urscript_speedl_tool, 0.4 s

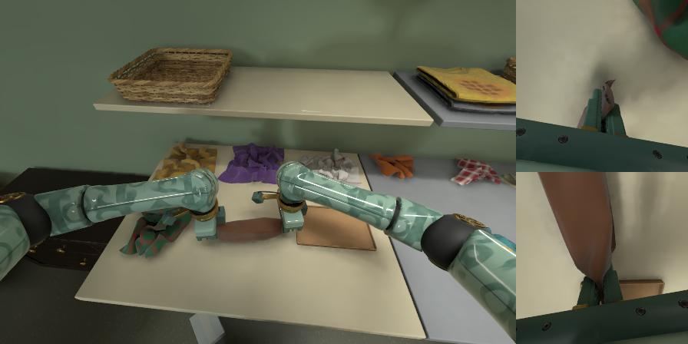R 83 550 304, 0 100 0, -11 0 99, 7. L -130 547 281, 1 100 1, -10 -1 99, 5. Base. Head 6 46. Camera 1405, 0 72 70, 100 0 0

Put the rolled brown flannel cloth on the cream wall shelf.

speedl(in_tool([0.000, 0.001, -0.024, 0.00, 0.00, 0.00]), a=5) # right
rq_move(238) # right
speedl(in_tool([0.000, 0.000, -0.025, 0.00, 0.00, 0.00]), a=5) # left
rq_move(247) # left
set_base([0.000, 0.000, 0.000])
set_head([0.00, 0.00])
